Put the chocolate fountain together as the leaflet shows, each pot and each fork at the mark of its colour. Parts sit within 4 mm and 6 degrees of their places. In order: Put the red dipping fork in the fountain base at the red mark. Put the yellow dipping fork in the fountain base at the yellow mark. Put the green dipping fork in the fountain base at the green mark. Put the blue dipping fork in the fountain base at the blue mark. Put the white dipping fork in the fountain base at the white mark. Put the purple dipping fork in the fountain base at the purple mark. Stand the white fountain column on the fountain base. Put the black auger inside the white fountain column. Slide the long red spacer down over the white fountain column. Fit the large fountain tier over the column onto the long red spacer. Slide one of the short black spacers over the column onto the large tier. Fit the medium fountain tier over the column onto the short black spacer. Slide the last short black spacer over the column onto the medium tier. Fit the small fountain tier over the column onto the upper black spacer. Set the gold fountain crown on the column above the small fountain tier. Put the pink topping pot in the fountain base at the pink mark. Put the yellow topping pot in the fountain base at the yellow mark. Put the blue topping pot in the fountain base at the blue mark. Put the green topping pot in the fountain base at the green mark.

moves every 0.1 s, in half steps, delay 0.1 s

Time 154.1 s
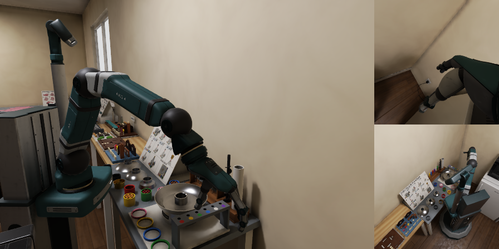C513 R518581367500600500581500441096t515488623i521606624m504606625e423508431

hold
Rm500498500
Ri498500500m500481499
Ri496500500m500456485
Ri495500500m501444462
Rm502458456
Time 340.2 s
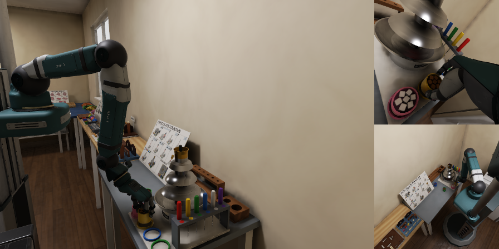C513 R460626434508598516588500452028t515517624i515575626m506545563e440488434

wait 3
R500500500
R501504502501500502500
R501508502
R500510500
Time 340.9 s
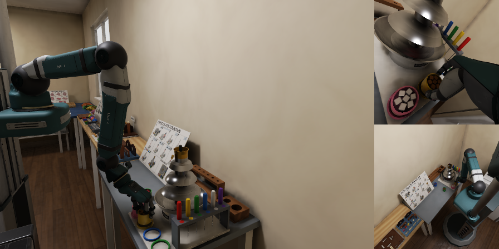C513 R460627434508598516588501452028t515517624i515575626m506545563e440488434

R498510501
R500510500
R500508500
hold
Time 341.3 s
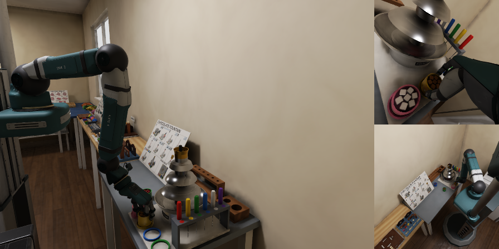C513 R460629435507598516588501452028t515517624i515575626m506545563e440490434

hold
hold
R500500500t500508499i501491499
R500502500t500501500i500499500
Rt500498500i500502500
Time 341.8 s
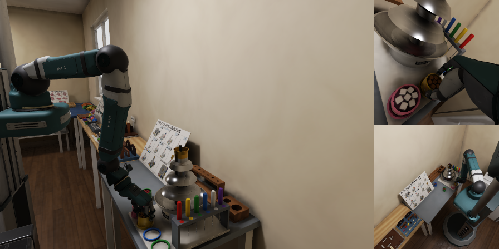C513 R460630434507598516588501452029t515516624i515575626m506545563e440491434

Rt500496500i500504500
Rt500490500i500511500m500499503
R500496500t500489500i500512500m500499507
R500478500t500494500i500508500m500498507
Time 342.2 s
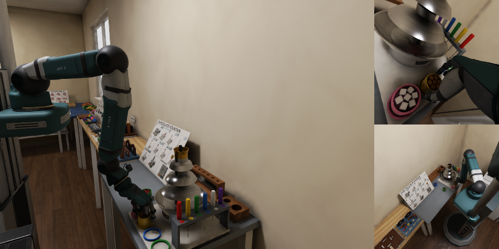C513 R460630434507598516588501452042t515507625i515585626m506544566e440491434

R500454500t500499500i500502500m500499507
R499426503m500500505
R497406510500496500500
R495402532498488501500m500501502
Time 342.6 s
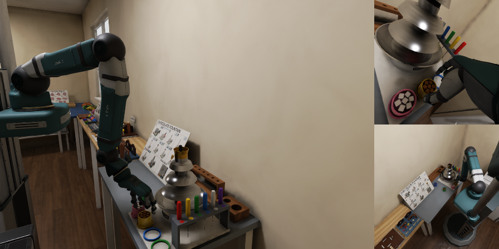C513 R460618435508598516588501452044t515506625i515588626m506543573e438482434

R490416557497480503500
R489456583497472503500
R494494601494464502500
R509518606494460502500
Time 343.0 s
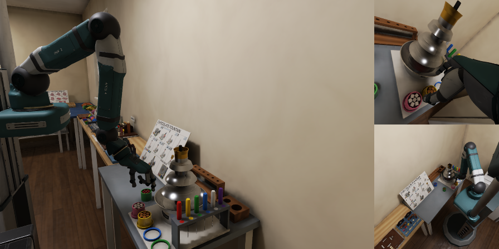C513 R458605447504599514594501467045t515506625i515588626m506544574e433465443

R522524607494460500500
R535526607494462500500
R544528607494462500500
R552528606494464500500
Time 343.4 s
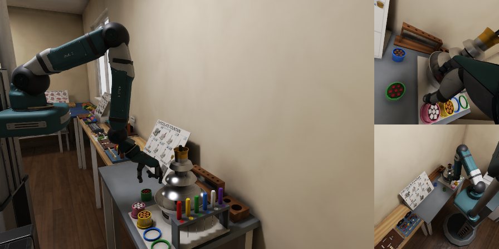C513 R464610471500600508600501498045t515506625i515588626m506544574e436470463

R558528604493466498500
R559526603493468498500
R561528601495470498500
R558530593495474498500
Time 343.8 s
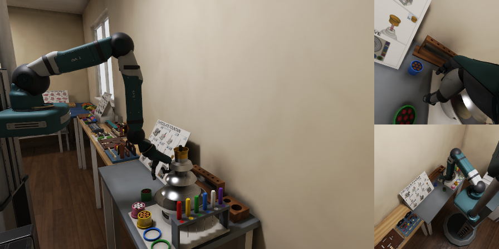C513 R476616491499600503598501522045t515506625i515588626m506544574e437477476

R552530585495476498500
R537530561497484497500
R520530535499492498500
R506520515
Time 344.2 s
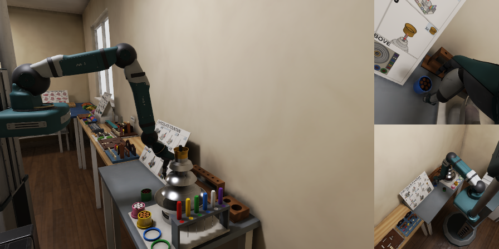C513 R484623504499600500594501533045t515506625i515588626m506544574e437485483

hold
hold
R500500500
hold
hold
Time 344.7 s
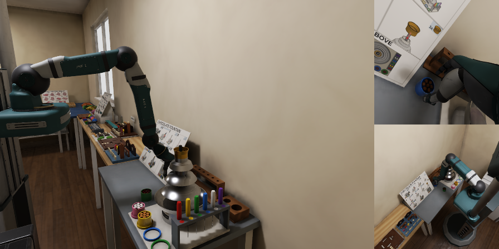C513 R484624504500600500594500533045t515506625i515588626m506544574e437486484

hold
R500522500t500504500i500498500
R500544500
R500548500
R500534500t500503500i500498500
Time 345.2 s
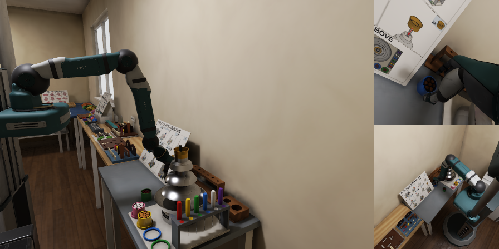C513 R484628504500600500594500533041t515509625i515586626m506544574e438490484

R500518500t500503500
Rt500503500
R500500500t500503500i500498500
Rt500503500
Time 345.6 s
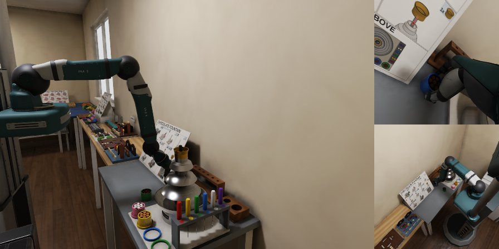C513 R484633505500600500594500533036t515513625i515584626m506544574e439495484

Rt500503500
Rt500503500i499497500
Rt500503500
Rt500503500
Rt500504500i500495500
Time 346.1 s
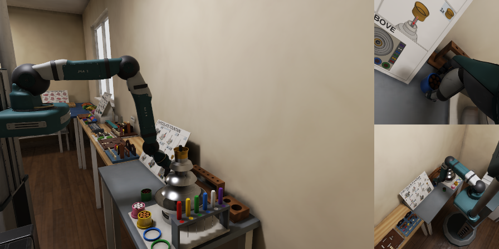C513 R484633504500600500594500533031t515516625i515581626m506544574e439495484

hold
Rt500499500i500494500
Rt501505499i501494499
Rt501512498i501488498m500500497
Rt502519497i502485497
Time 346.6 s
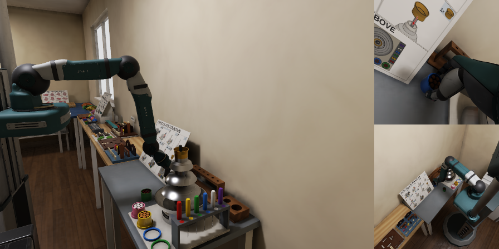C513 R484633505500600500594500533029t515517625i515577626m506544574e439495484

Rm500500497
Rt501518497i502484497m500500497
Rm500500497
Rm500500497
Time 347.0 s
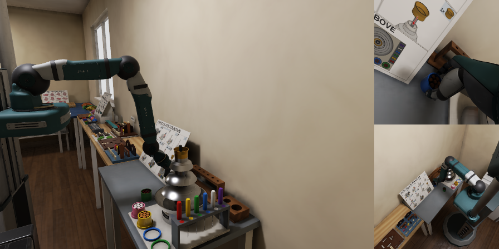C513 R484633504500600500594500533027t515518625i515577626m506544570e439495484

hold
R500496500m500500497
R499478498
R495456493
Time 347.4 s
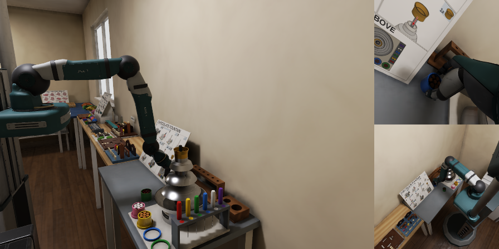C513 R484632504500600500594500533027t515518625i515577626m506544566e439494484

R485434478499502498500m500500497
R473422457500506500500
R459432432500512500500
R445452414500516500500
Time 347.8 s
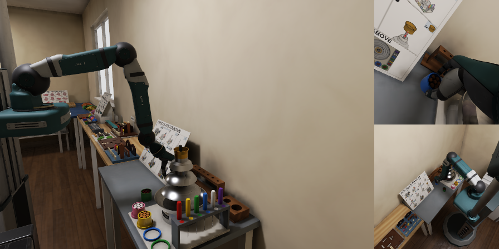C513 R479617496501600500596499529027t515518625i515577626m506544563e436478479

R439472404500518500500
R438480402499520503500
R439484399499522503500
R442484396500524500500
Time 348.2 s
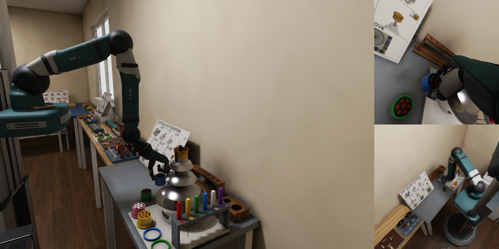C513 R468613479500600500598500518027t515518625i515577626m506544563e436473471

R447484392500528500500
R455482389500530500500
R467482386498532501500
R480484381498532501500
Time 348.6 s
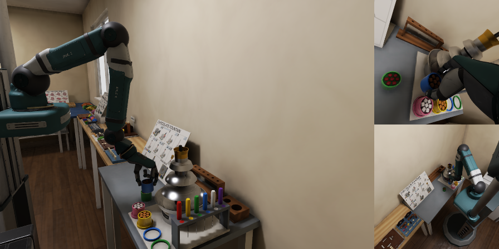C513 R457609455501600500600499495027t515518625i515577626m506544563e436468452

R503484381498532501500
R523486384498530501500
R542498393500526500500
R551514405500520500500
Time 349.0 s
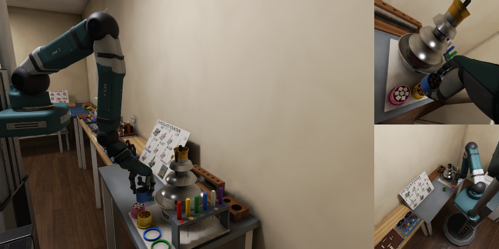C513 R461606433501600500596500474027t515518625i515577626m506544563e432466436

R546538424498514501500
R532556445498510501500
R519566465
R511566479
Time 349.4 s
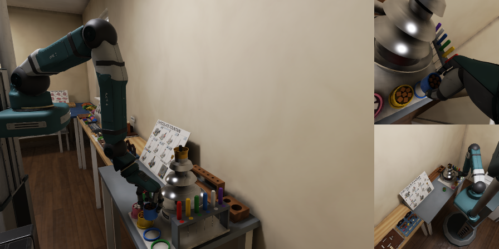C513 R468617421500600500594500466027t515518625i515577626m506544563e435476429

R505556490499502498500
R502544495
R499524498
hold
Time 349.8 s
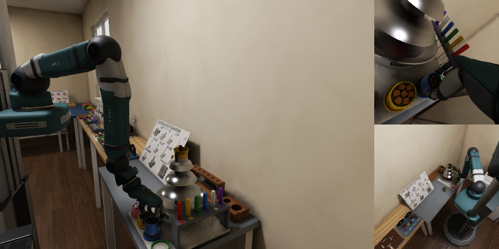C513 R469626420500600500594500465027t515518625i515577626m506544563e437484427

hold
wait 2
R498500501501500502500
hold
R498502501503502503500
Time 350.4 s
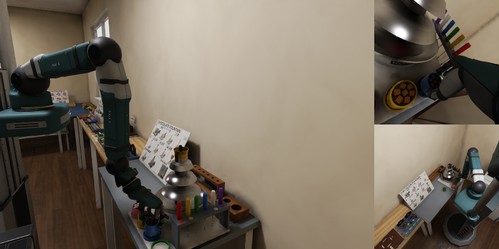C513 R469626420500600500594500465027t515518625i515577626m506544563e437485427

R498502501
R498506501
R498510501501500502500
R500512500
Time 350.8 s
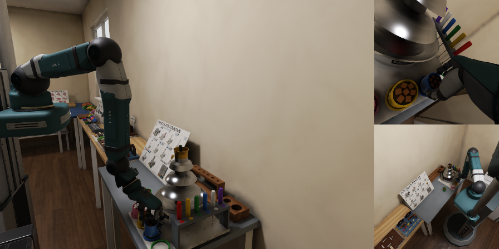C513 R468628420498600502593502465027t515518625i515577626m506544563e437486427

R500512500
hold
hold
hold
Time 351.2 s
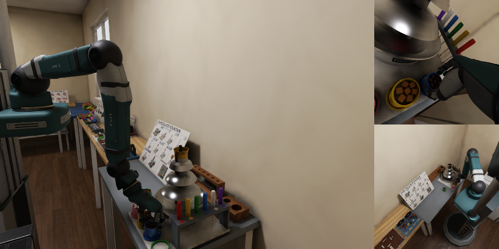C513 R468629420498600502593503465027t515518625i515577626m506544563e438488427

R500502500t501513498i501487498m500501500
Rt500504500i500496500
Rt500499500i500501500m500499500
R500500500t500497500i500503500m500499500
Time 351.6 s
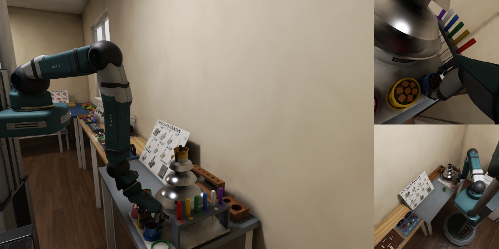C513 R468630420498600502593503465029t515518625i515578626m506545563e438488427

Rt500495500i500505500
R500496500t500487500i500511500m500500505
R500478500t500490500i500508500m500500506
R500454500i500504500m500500506
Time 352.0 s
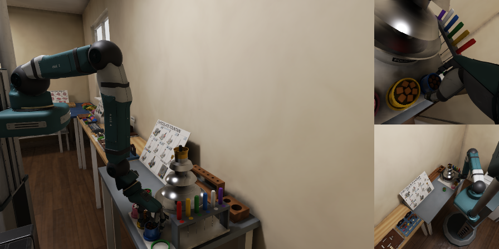C513 R468629420498600502593503465041t515509625i515586626m507543566e438488427

R498426501t500499500m500500506
R495410508499498498500m500500505
R474426538499492496500
R450458571497486493500m500500502
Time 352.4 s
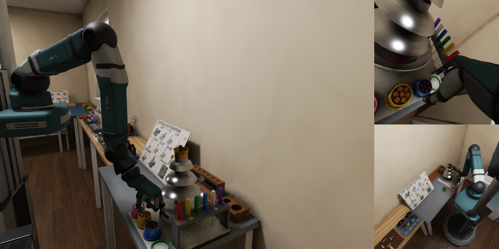C513 R466612423500600501594501467045t515506625i515588626m506543573e433471430

R439486592496482491500
R438502599498478490500
R444512605498474490500
R455514612498470490500
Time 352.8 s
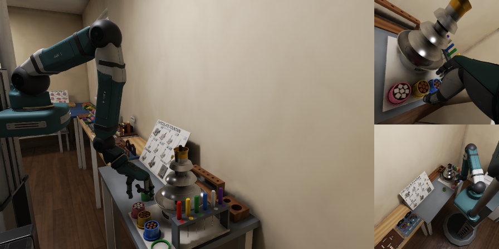C513 R455611439506600499598494479044t515506625i515588626m506543574e435471438

R472514616498466488500
R486512619499464487500
R500512620502464489500
R507514617502464489500
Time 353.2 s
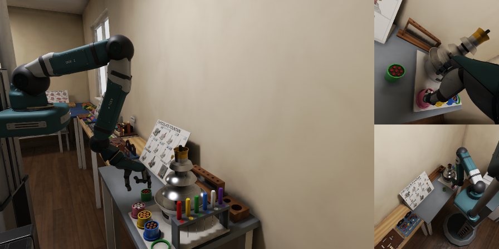C513 R451613462514599500599486503044t515506625i515588626m506543574e440480455

R511528605503470490500
R508542587502476493500
R505546556502484495500
R502542527
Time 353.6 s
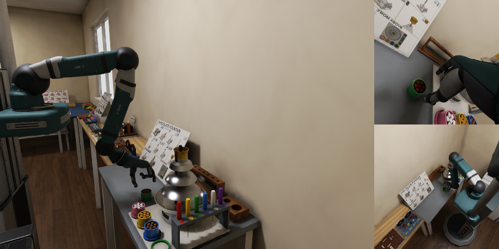C513 R453621482520598504595480523044t515506625i515588626m506543574e441490475

R500526511
hold
hold
hold
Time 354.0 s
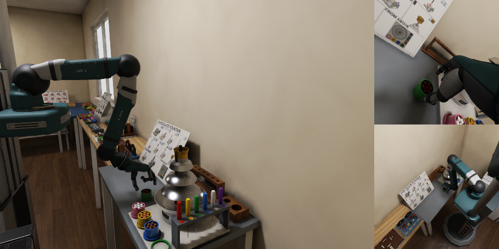C513 R453624483520598505595479524044t515506625i515588626m506543574e441494476

hold
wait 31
R500522500i500499500
R502544499t500502500i500498500
R500548500
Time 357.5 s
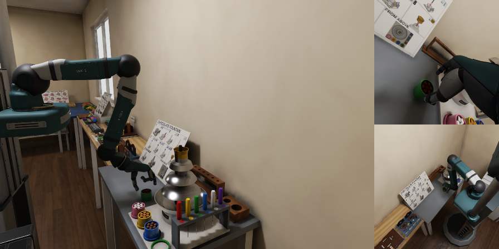C513 R453627483520598505595479524044t515506625i515587626m506543574e442498476

R500534500i500497500
R499518498t500502500
R499506498i500497500
Ri500497500
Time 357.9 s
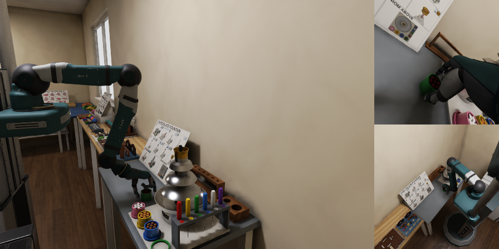C513 R453633483520598505595479524041t515508625i515585626m506543574e442503476

Rt500502500i500497500
Ri500497500
R500500500t500502500i500496500
Rt500502500i500495500
Rt500503500i500494500
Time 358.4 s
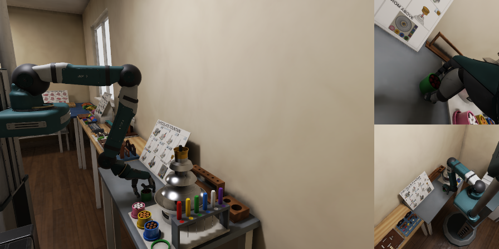C513 R453633483520598505595479524036t515510625i515580626m506543574e442503476

Ri500494500
Rt500503500i500499500
Rt501500499i501497499
Rt501506499i501491498m500500499
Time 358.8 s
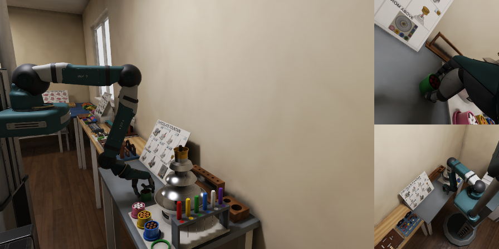C513 R453633483520598505595479524032t514512625i515576626m507543574e442503476

Rt501512498i501485497m500500497
Rt501517498i501484497
Rm500500497
Rt501517498i502484497m500500497
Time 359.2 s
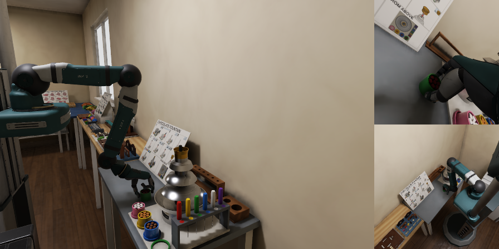C513 R453633483520598505595479524030t515513624i515573625m507543571e442503476

Rm500500497
Rm500500497
hold
R500496500m500500497
R499480498
R500458494500502500500t501518498m500500497
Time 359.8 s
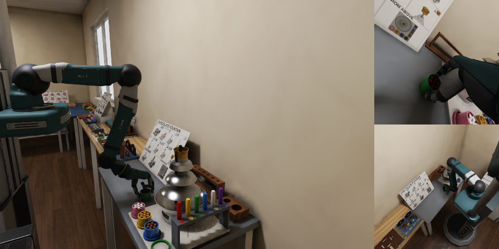C513 R453631483520598505595479524030t515513624i515572625m507543566e442502476

R501434474500508500500
R502422450500514500500
R501432420500522500500m500501499
R500452401500530500500
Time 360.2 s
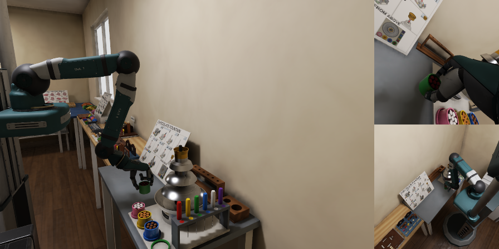C513 R453617473521598503597479514030t515513624i515572625m507544564e442488468

R504468389500534500500
R508476383500534500500
R515482383498534501500
R521482382498534501500
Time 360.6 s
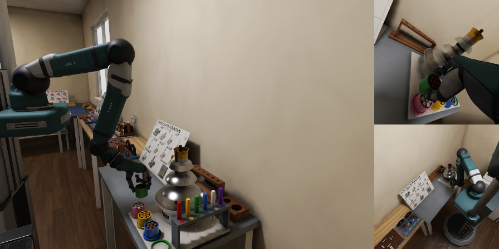C513 R455612451521598498597479491030t515513624i515572625m507544563e441481448

R531482385500532500500
R539480386499528498500
R548482391497524499500
R556484395498520501500
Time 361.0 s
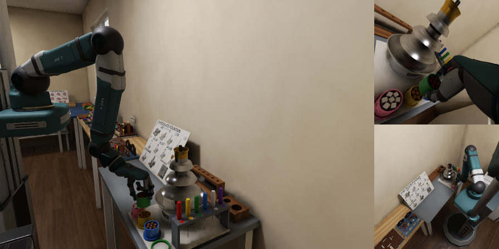C513 R463608428520598494593479471030t515513624i515572625m507544563e435475433

R559494402498518501500
R553510411500516500500
R545534427500512500500
R534552444498508501500
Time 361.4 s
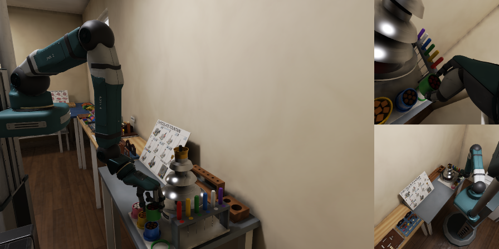C513 R473609412519598492590479461030t515513624i515572625m507544563e433475426

R522562463
R511562479499504498500
R505556490
R502544495
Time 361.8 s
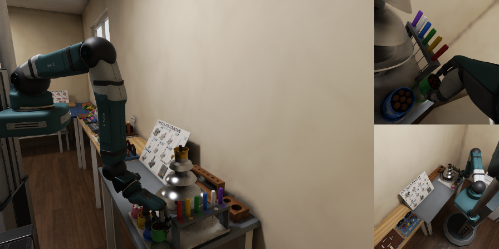C513 R478623405519598491589479458030t515513624i515572625m507544563e435490420

R499524498
Rt500517498m500501499
hold
hold
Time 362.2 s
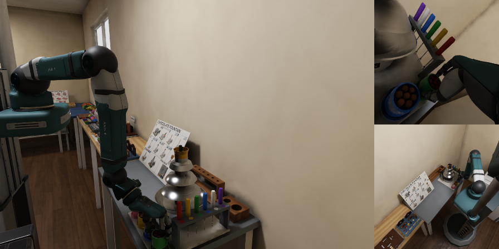C513 R477626405519598491588479458031t514513624i515572625m507545563e436493420

hold
R500502500
R500504500497500499500
R500508500
R500510500
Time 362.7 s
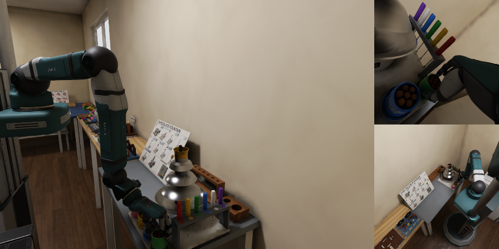C513 R478627405520598490588478459031t514513624i515572625m507545562e436494420

R501512502500500500500
R501512502
hold
R500502500
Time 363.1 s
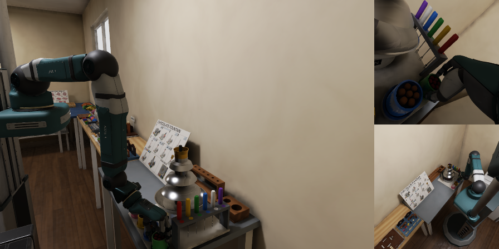C513 R478629405520598490589478459031t514513624i515573625m507545562e436496420

hold
hold
R500502500t500509499i501492499
Rt499500500i500499500
Rt500498500i500502500
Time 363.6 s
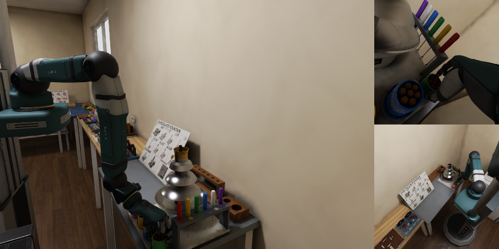C513 R478630405520598490588478459031t514513624i515573625m507545562e436497420

Rt500496500i500504500
Rt501491500i500513500m500499503
R500496500t501491500i500515500m500499506
R500480500t501497500i500510500
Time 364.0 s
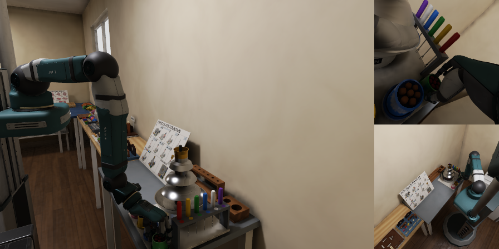C513 R478630405520598490589478459042t514506624i515582626m507545564e436496420

R496458500t501501500i501503500m500500506
R477440492500504500500i501499500m500500506
R458432480500508500500
R442438471500512500500t500501500m500499503
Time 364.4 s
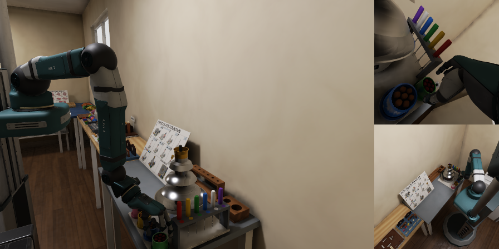C513 R475620404520598490588478457046t515505624i515588626m507544572e433485419

R435448470500514500500
R445462474500512500500
R460474481500508500500
R479488489
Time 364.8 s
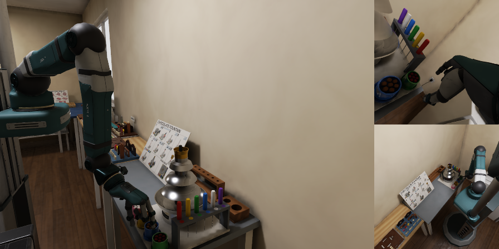C513 R463610398519597488584477450045t515506624i515588626m507543574e428477414

hold
R499500498500500500500
hold
hold
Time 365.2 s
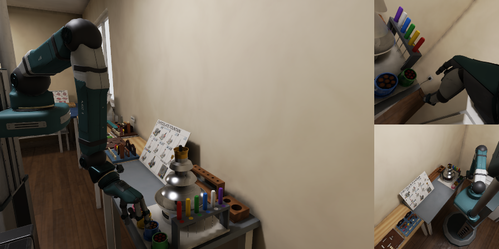C513 R461609397519597488583478449045t515506624i515588626m507543574e427476414

hold
hold
hold
hold
